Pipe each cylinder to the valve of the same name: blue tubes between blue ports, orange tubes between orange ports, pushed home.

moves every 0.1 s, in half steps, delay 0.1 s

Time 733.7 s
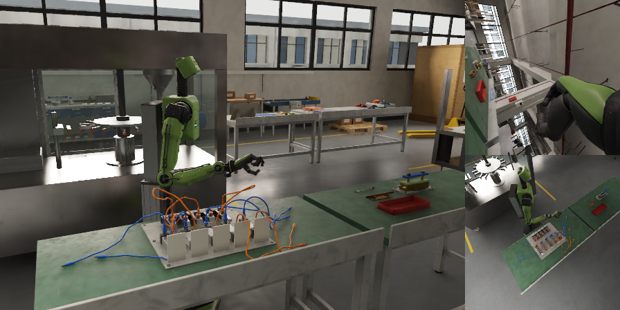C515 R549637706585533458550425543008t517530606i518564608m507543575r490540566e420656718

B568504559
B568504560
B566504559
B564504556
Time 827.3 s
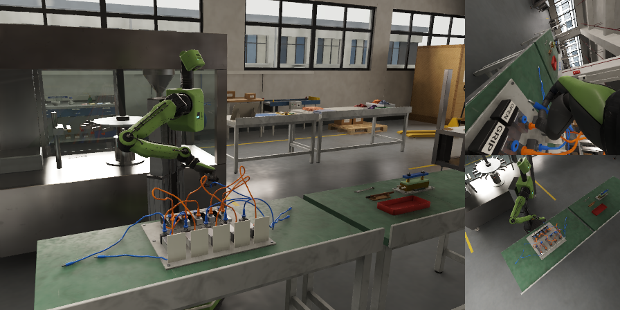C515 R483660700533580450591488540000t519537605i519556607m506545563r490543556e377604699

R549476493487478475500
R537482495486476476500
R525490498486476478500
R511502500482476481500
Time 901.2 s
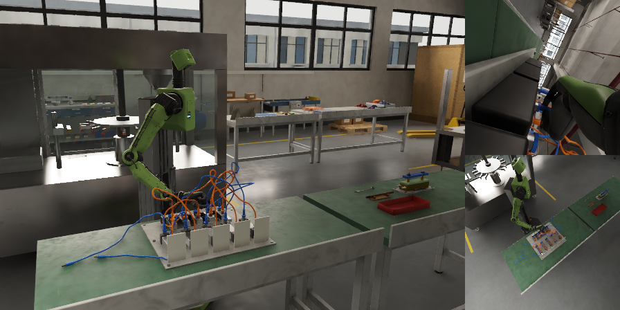C515 R476681679567521429574484565000t513540604i518559608m507545563r490543555e373631725

R497494497500496500500
R497494497
hold
hold
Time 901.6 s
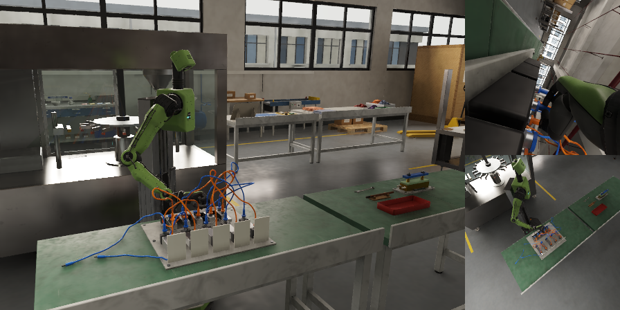C515 R476681679568521430573484566000t514540604i518559607m507545563r490543555e372631724

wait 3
R496498498
R496502498500500500500
R495506498500502500500
R493510497
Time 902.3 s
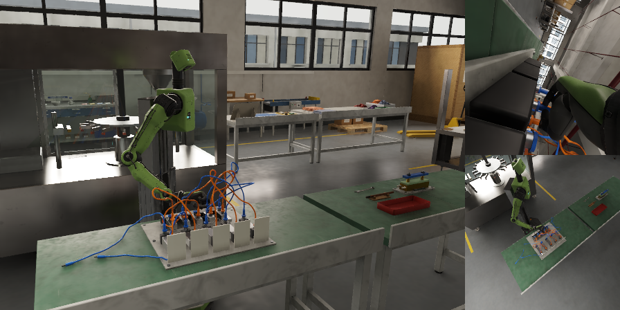C515 R476681679568520429573484566000t513540604i518559607m507545563r490543555e373632724

R491514496502502501500
R491518496
R489522495501504503500
R487524494
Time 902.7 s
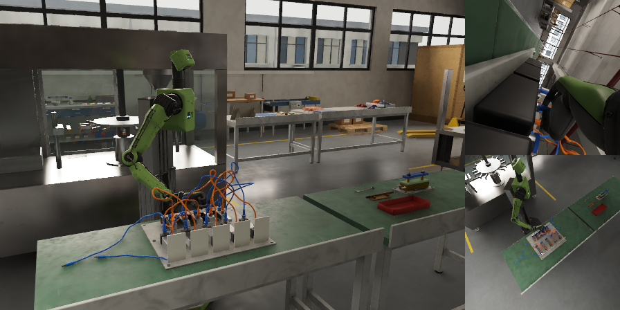C515 R476681679568519429573483566000t512540604i518559607m507545563r490543555e373632725

R486528492502504505500
R484532491502504505500
R483532490
R483532490
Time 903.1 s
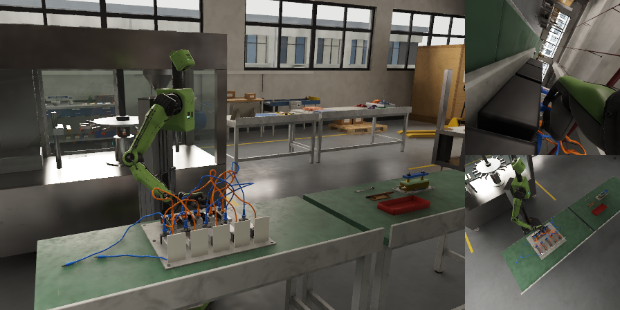C515 R476682679567519428574483565000t510541603i518559607m507545563r490543555e375633725

hold
hold
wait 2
R489518495495502511500
R495510498492502514500
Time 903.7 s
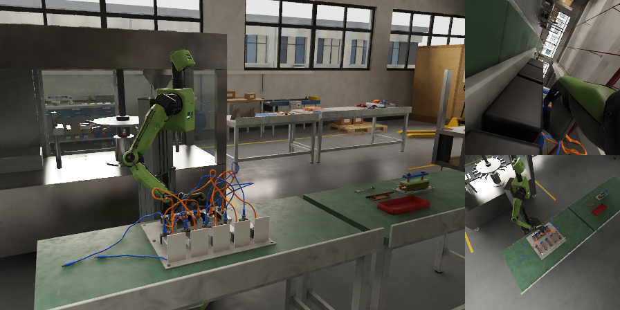C515 R476683680567519428574483565000t510541603i518559607m507545563r490543555e374633726

R496504498493502510500
R497500501496500505500
R497500501
R497500501499500502500
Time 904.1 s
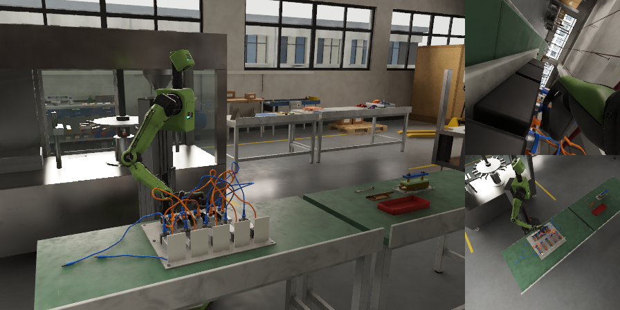C515 R477682680566520427575489565000t512540604i518558607m507545563r490543555e373632725

R497500501
hold
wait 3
Rt504512492i503484491
Rt501500500i500499500
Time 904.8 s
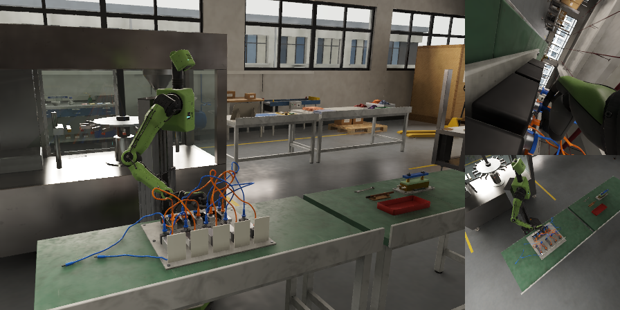C515 R477682680566520428575490565000t513539604i518558607m507545563r490543555e372632725

R498500499t500499500i499501500
Rt500498500i499503500
Rt501497500i500503499
Rt501492501i499506499m500499503r500499503
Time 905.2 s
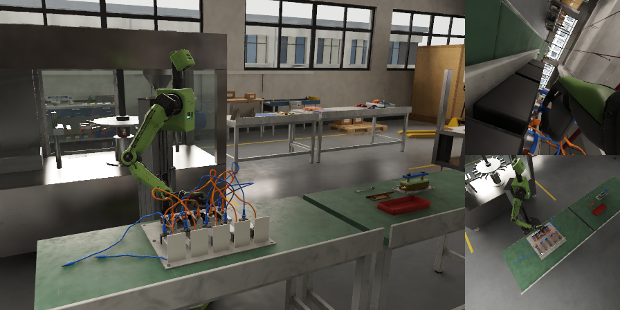C515 R476682680566521428575490565002t512536604i518562608m507545563r490543555e372632725

Rt503492502i499506500m500499506r500498506
Rt503495501i499503500m500500506r500498508
R495496506500498500500t503498501i500499500m500500506r500498506
R487490514499494502500m499500506r500499504
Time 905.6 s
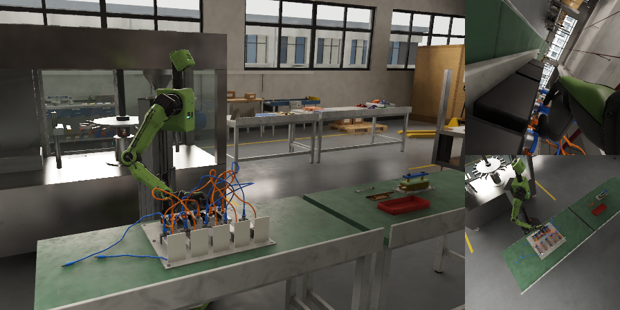C515 R476682680566521428575490566011t515529606i517567608m507544569r490541562e372632725

R479478521497488501500t501500501r500500502
R476464524496482500500r500500502
R478454521495476498500t501500500m500500501
R481450518491472496500
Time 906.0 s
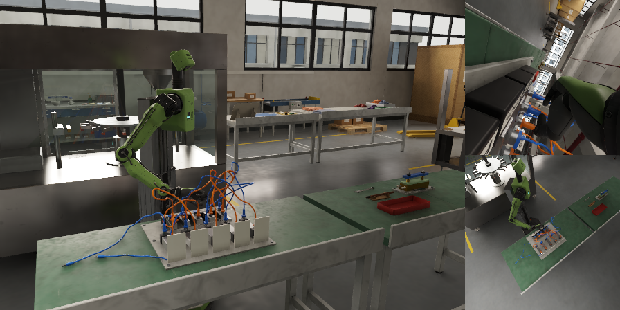C515 R472675685575519437565492575010t517529607i517565608m506543574r490540566e365624719

R487452514489472495500
R491452511488472492500
R491456509490474493500
R495462506492476494500
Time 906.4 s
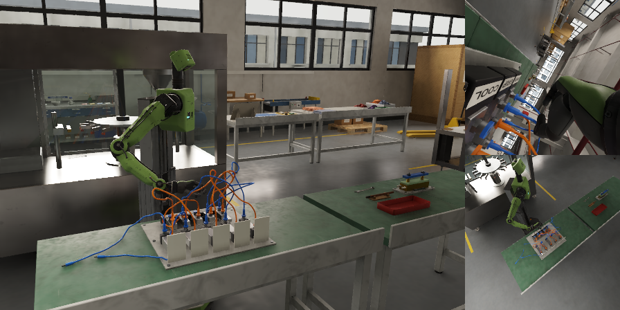C515 R470665688586512451550496587010t517529606i517565608m506543574r490540566e362616711

R497470503492482494500
R497478501494486495500
R499486502
R499494502498496499500
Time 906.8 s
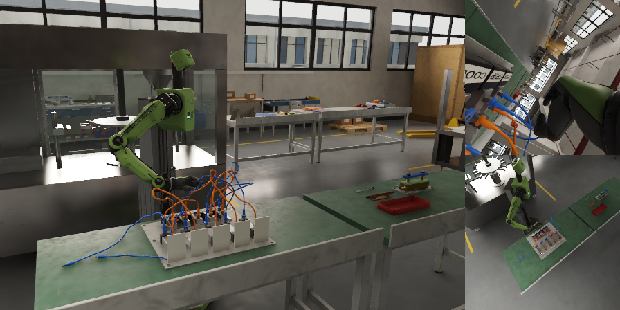C515 R469659689592506462538499593010t517529606i517565608m506543574r490540566e363608704

R500498500
R500500500500500500500
hold
R507492503504498502500t500502500i500498500
R517478510506492505500t501505498i501495498m500500498r500501498
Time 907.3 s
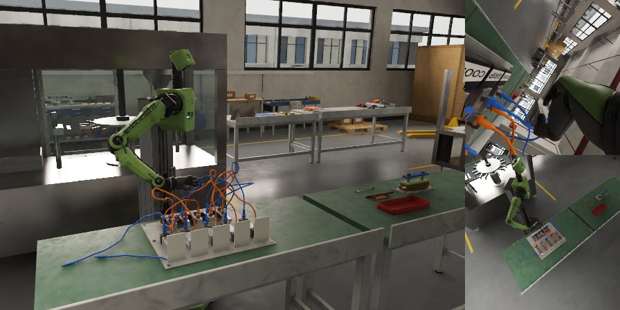C515 R469658690593506463537499593010t517529606i517565608m506543574r490540566e363607703

R531462518510486511500t500502499i500498499m500501500r500500499
R543448526515482515500t500499501i500501501m500500501r500500501
R549438533518482519500r500500501
R550432535518482519500i500501501
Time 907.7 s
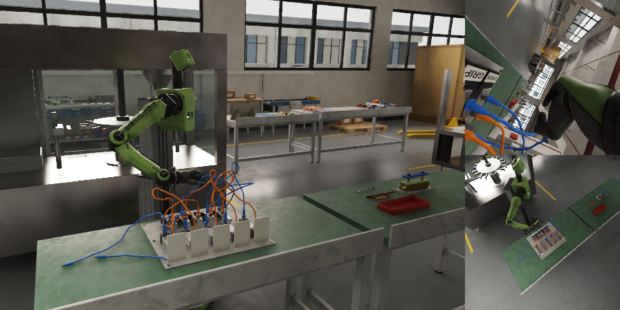C515 R477650694595518474527493596008t518531606i518564608m506543574r490540566e368597692

R547430536516484518500
R545430537516486518500
R540430533516486518500
R536430527515486515500
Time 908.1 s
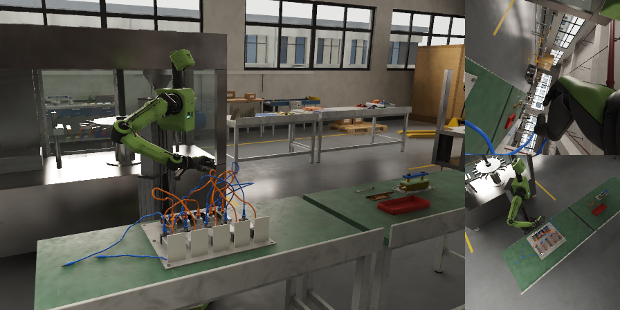C515 R487635703593534489517484597009t518530607i518564608m506543574r490540566e377583681

R531430518513486515500
R526428511511486516500
R519430506510488517500
R514440502508490517500
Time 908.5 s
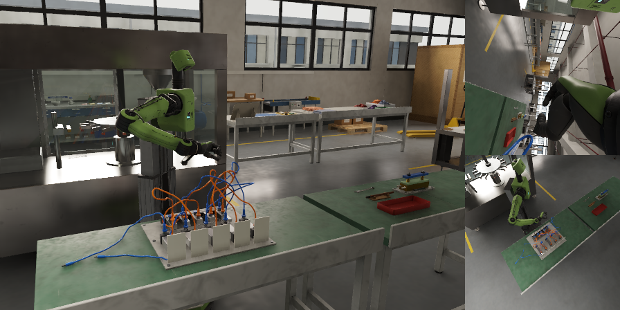C515 R494620707589546502510477597009t518530607i518564608m506543574r490540566e386567675

R512452499505492513500
R507464499503494508500
R503478499502496505500
R500490500
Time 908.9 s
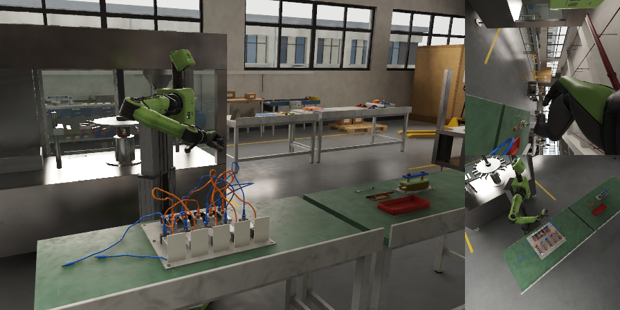C515 R495610707583554509507474596009t518530607i518564608m506543574r490540566e390558674

hold
hold
hold
B500500494
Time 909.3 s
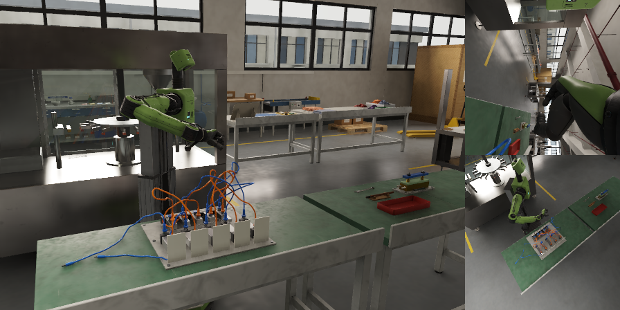C515 R495610707583555509506474596009t518530607i518564608m506543574r490540566e390558674

B500500484
R500500500 B500500472
R498500499 B501500461
B501500451
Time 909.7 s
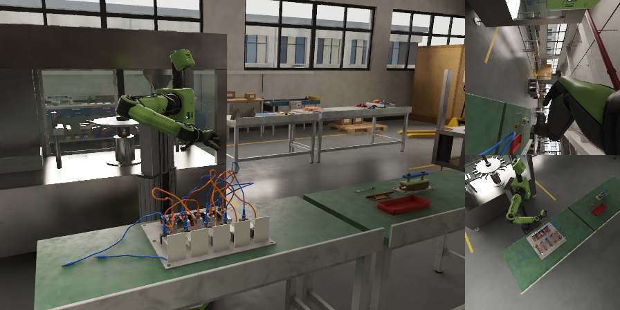C515 R490610702584555504512474596009t518530607i518564608m506543574r490540566e385558676

B500500442
R500500500 B500500436
B501500431
B501500427
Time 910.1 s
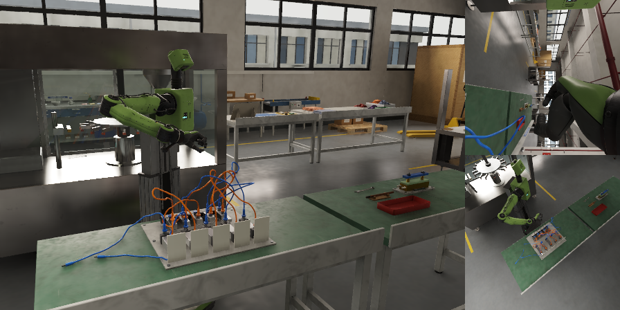C515 R467610689583555487532474591009t518530607i518564608m506543574r490540566e357558685

B501500423
B501500423
R500500500 B501500424
B501500426
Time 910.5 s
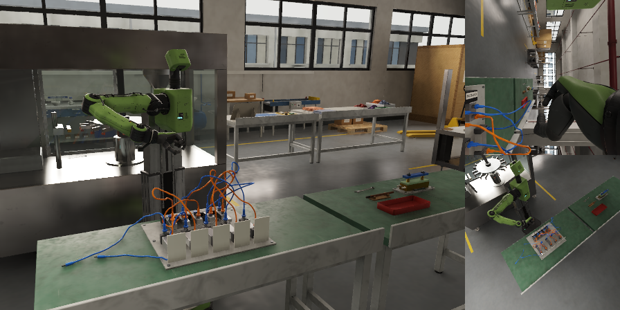C515 R439610679577555468552474581009t518530607i518564608m506543574r490540566e331558702

B501500431
B501501437
B501501445
B501501453
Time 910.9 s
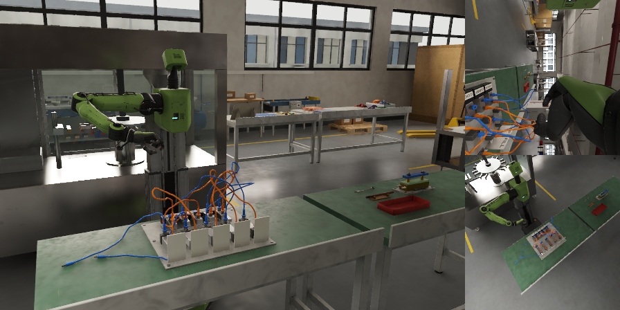C515 R414610677569555453567474569009t518530607i518564608m506543574r490540566e313558720

B501501463
B501501474
B501501485
R504498500 B503501495
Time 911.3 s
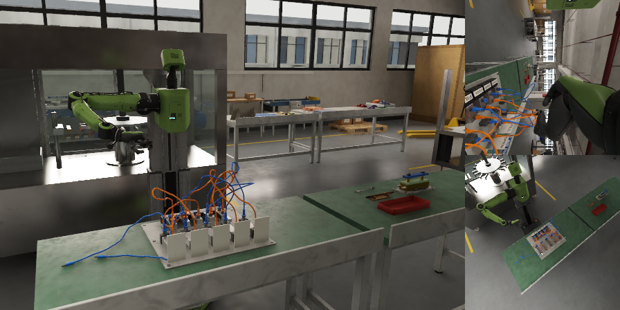C515 R404610677565555448573474564009t518530607i518564608m506543574r490540566e307558728

B508501501
B517501501
B528501498
B537500494
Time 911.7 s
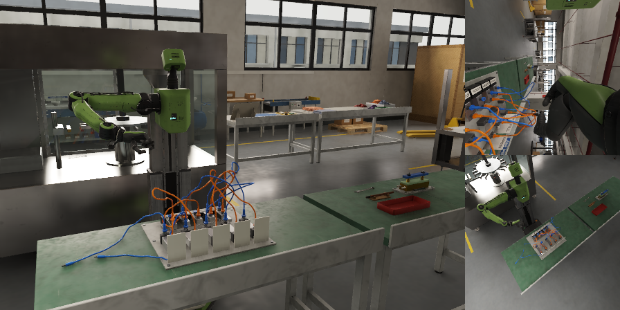C515 R408609673566554449572474565009t518530607i518564608m506543574r490540566e309558724

R503504493 B545500493
B552499495
B558499496
B562499498
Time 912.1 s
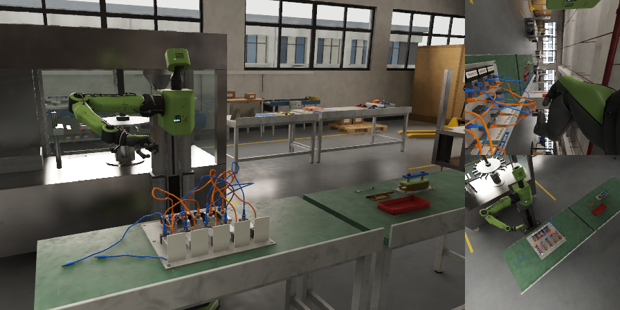C515 R419610650567555449571474565009t518530607i518564608m506543574r490540566e320558699

B565499500
B567499501
B567498502
B565498502
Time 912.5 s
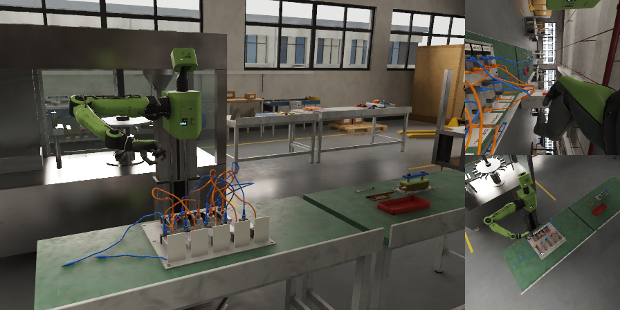C515 R432610623567555450570474566009t518530607i518564608m506543574r490540566e333558671

B561498505
B556499506
B550499507
B543499505
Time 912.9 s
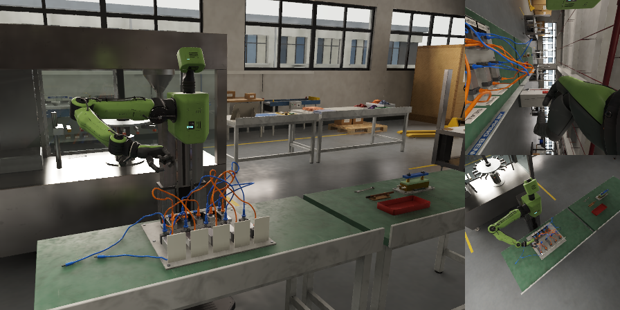C515 R444610600568555451570474567009t518530607i518564608m506543574r490540566e344558647

B535499505
B525499505
B515499504
hold
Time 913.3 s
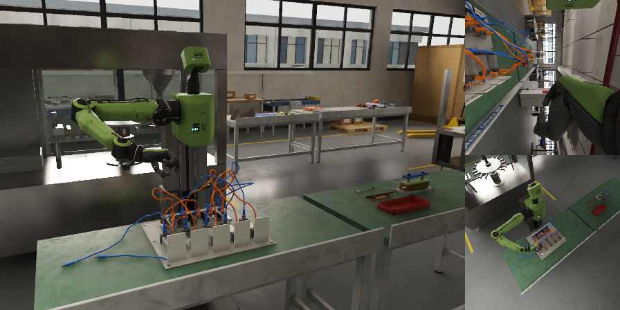C515 R450610589568555451569474567009t518530607i518564608m506543574r490540566e350558635

hold
hold
hold
hold
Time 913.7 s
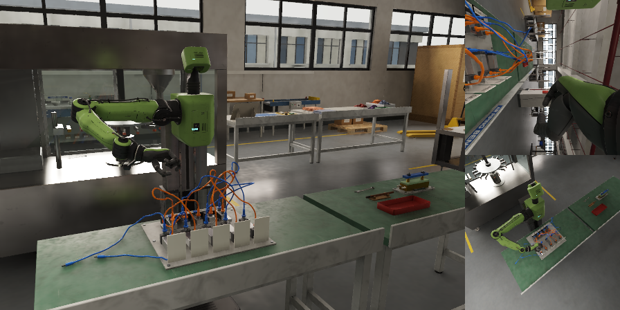C515 R450609590568555451569474568009t518530607i518564608m506543574r490540566e350558635

R502502496 B500500500
R499506493504508502500
R495512487510516502500
R491520481516522503500
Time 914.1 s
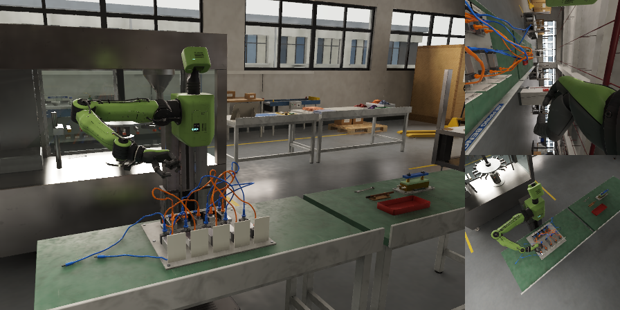C515 R450611588565557450573472563009t518530607i518564608m506543574r490540566e350559635

R488526473518528504500
R487528470518532504500
R487528470519534502500
R485526474519534502500
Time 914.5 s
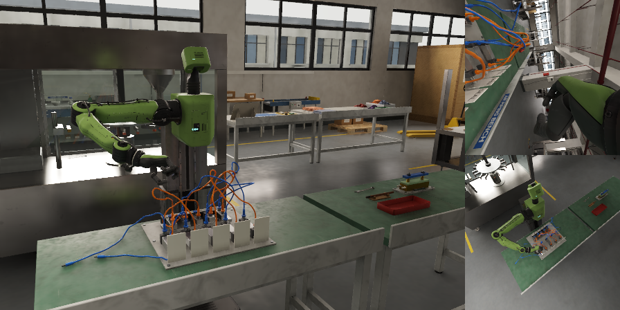C515 R446618581551566445585466540009t518530607i518564608m506543574r490540566e349562636

R483524475519532502500
R481524474518532499500
R481524474518534499500
R478524475516534498500
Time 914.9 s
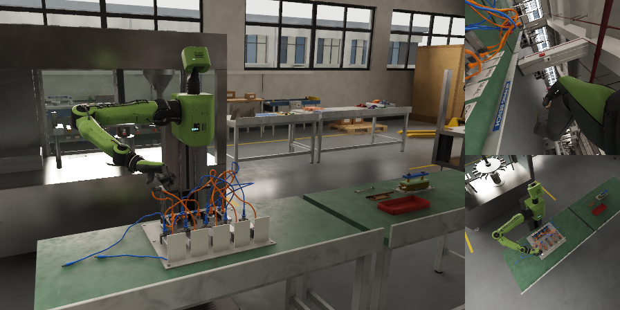C515 R441623576537574444592463512009t518530607i518564608m506543574r490540566e348565637

R477522477517532497500
R477522479517534497500
R476522480515534496500
R476520480513534495500
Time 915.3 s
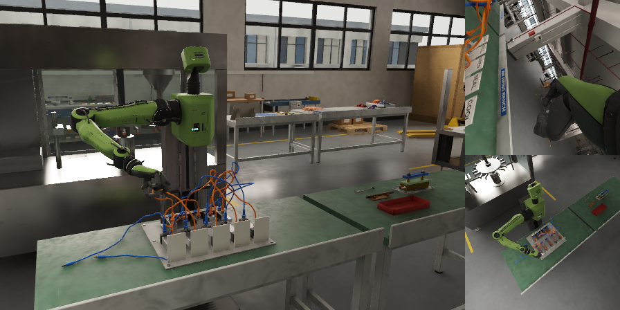C515 R436628571527579445591460487009t518530607i518564608m506543574r490540566e348568639

R473520481513534495500
R472520483514534493500
R471518482514534493500
R470516484512534492500
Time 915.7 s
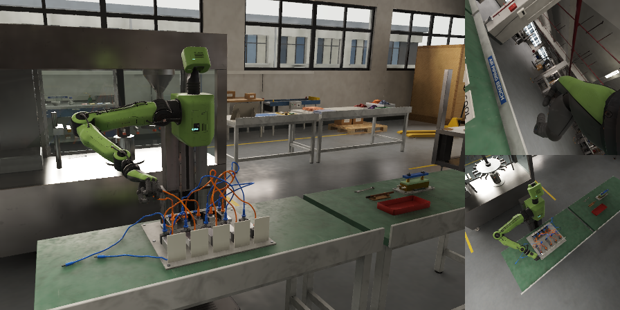C515 R428633567516585449580459457009t518530607i518564608m506543574r490540566e347573641

R469516486510534491500
R468516488510534491500
R468516488510536491500
R468516488509536491500
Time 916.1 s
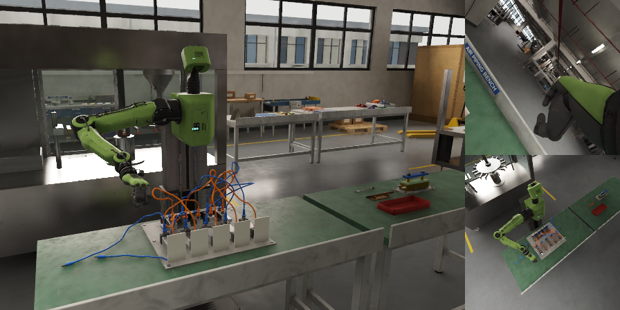C515 R422636565510587452565458437009t518530607i518564608m506543574r490540566e346577643

R467514490509534491500
R467512492509534489500
R468514494508534488500
R468514494505536489500
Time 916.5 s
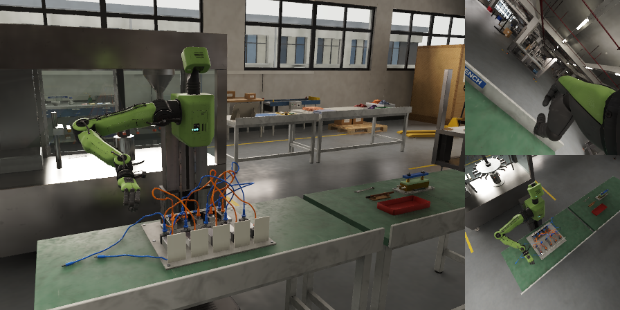C515 R414640562505590457542459419009t518530607i518564608m506543574r490540566e346580645

R465512495505536489500
R465512495506534487500
R467512496506534487500
R466512498503536488500
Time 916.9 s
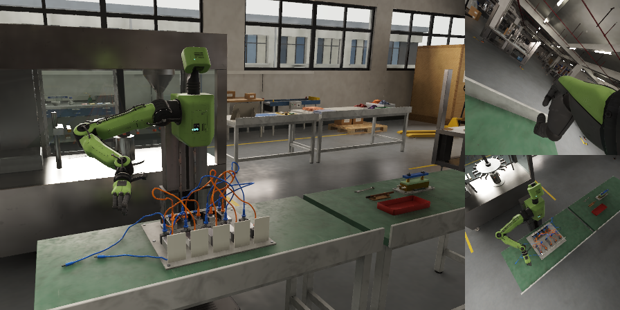C515 R406643561503592460511460409009t518530607i518564608m506543574r490540566e346587648

R465512500503536488500
R467510501503534488500
R467512501501534487500
R467512501502536486500
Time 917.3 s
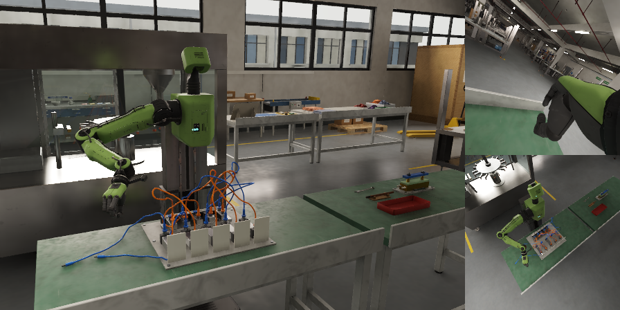C515 R398646562501592461483462409009t518530607i518564608m506543574r490540566e347593651

R466512502501536487500
R466512502501534487500
R466512502499534487500
R466512502499536487500
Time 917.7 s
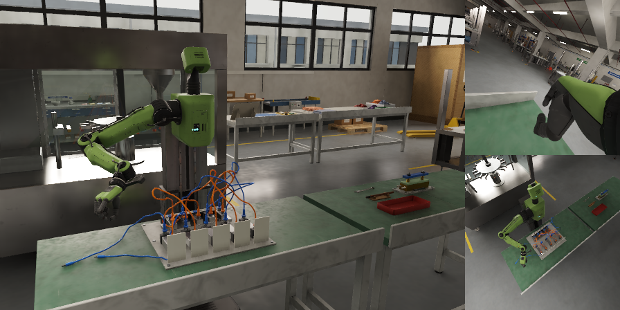C515 R391648562501592461459465416009t518530607i518564608m506543574r490540566e348597652

R468512503499536488500
R467512505499534488500
R465512504499536488500
R467514505499536488500
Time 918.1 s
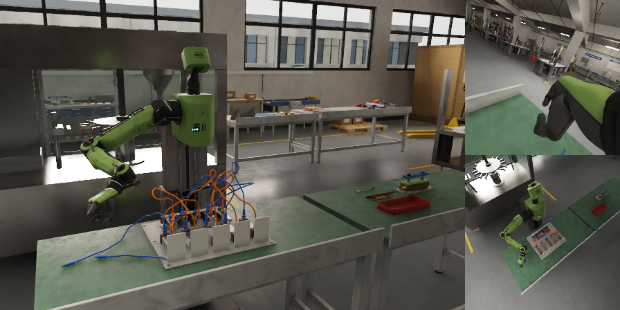C515 R383652563498592460432470433009t518530607i518564608m506543574r490540566e351605654

R469514506499536488500
R466516507498536490500
R466516507498534490500
R468518508498536490500
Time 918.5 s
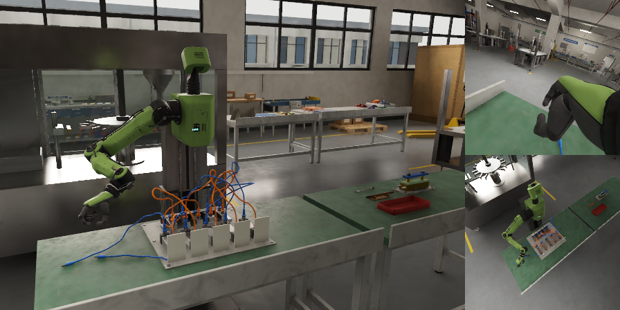C515 R376656564495591459414476455009t518530607i518564608m506543574r490540566e355610655

R472518509498534490500
R482510505498520495500
hold
hold
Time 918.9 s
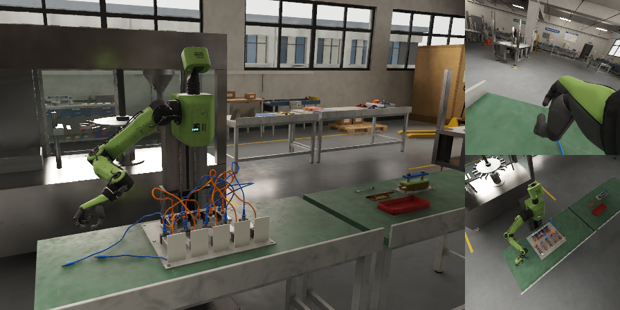C515 R372658566493591459407479470009t518530607i518564608m506543574r490540566e357613654

R500498500500500500500
R497500501500502500500
R488510503500516496500
R477520507497530492500
R472524509498536490500
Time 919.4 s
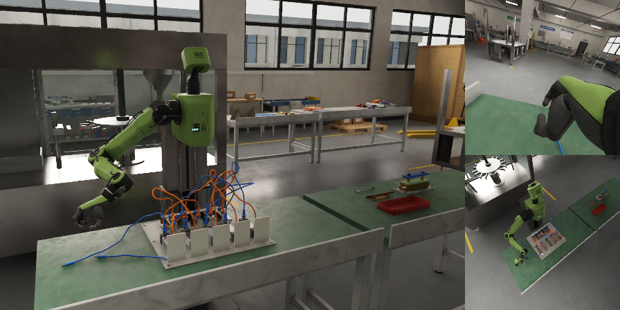C515 R370660566491591459404481478009t518530607i518564608m506543574r490540566e358614654

R471526511497536492500
R473530512497536492500
R473532512497536492500
R475534513499536493500
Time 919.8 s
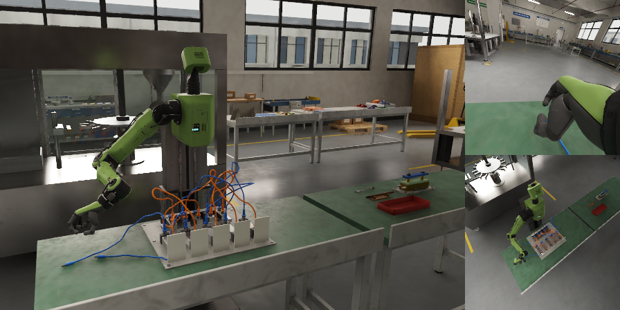C515 R363666568486591460401487506009t518530607i518564608m506543574r490540566e363619653

R476536515499538493500
R477540516498538495500
R477542518498536495500
R477544518500536496500
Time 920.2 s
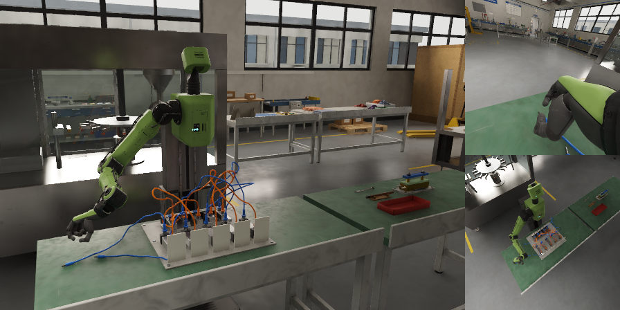C515 R358675572480591464406492533009t518530607i518564608m506543574r490540566e369624651

R480546520500538496500
R481546522499538497500
R483546523501536498500
R486542522501532498500
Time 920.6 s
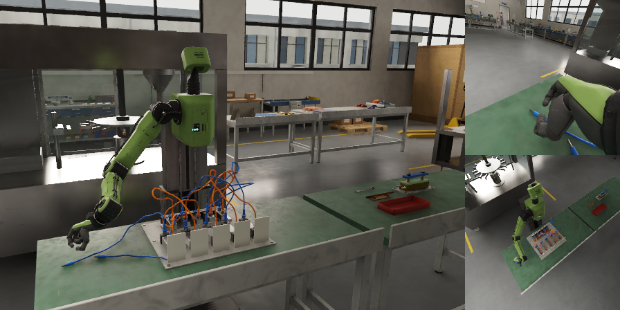C515 R353685577473591470419495559009t518530607i518564608m506543574r490540566e375627647

R488536521500528500500
R490526517500522500500
R494518513500516500500
R498508505500508500500
